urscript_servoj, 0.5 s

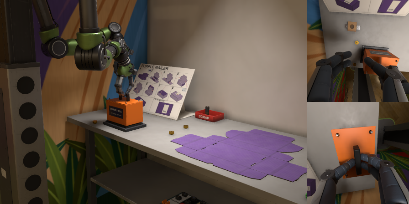R joints -37 -2 102 -20 -72 -142, 423 -2 967, -10 0 -99, -99 -1 10, 8, tips 0 -13 145, 12 12 146, -12 12 147. L joints -4 9 101 41 -102 106, 513 123 1043, 0 0 -100, 1 -100 0, 30, tips 0 24 145, 12 -23 147, -12 -23 147. Torso joints 813. Base. Camera -584 -1236 1285, 68 70 -22, 72 -70 1
servoj([-0.6397, -0.0435, 1.7788, -0.3550, -1.2499, -2.4851]) # right
rq_move(238) # right
set_thumb([0.000, -0.013, 0.145]) # right
set_index([0.012, 0.012, 0.146]) # right
set_middle([-0.012, 0.012, 0.147]) # right
servoj([-0.0665, 0.1526, 1.7542, 0.7084, -1.7769, 1.8452]) # left
rq_move(195) # left
set_thumb([0.000, 0.024, 0.145]) # left
set_index([0.012, -0.023, 0.147]) # left
set_middle([-0.012, -0.023, 0.147]) # left
set_torso([0.813])
set_base([0.000, 0.000, 0.0000])

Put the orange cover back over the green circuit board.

servoj([-0.6391, -0.0443, 1.7633, -0.3570, -1.2345, -2.4795]) # right
rq_move(255) # right
set_thumb([0.000, -0.014, 0.145]) # right
set_index([0.012, 0.013, 0.146]) # right
set_middle([-0.012, 0.013, 0.147]) # right
set_index([0.012, -0.023, 0.146]) # left
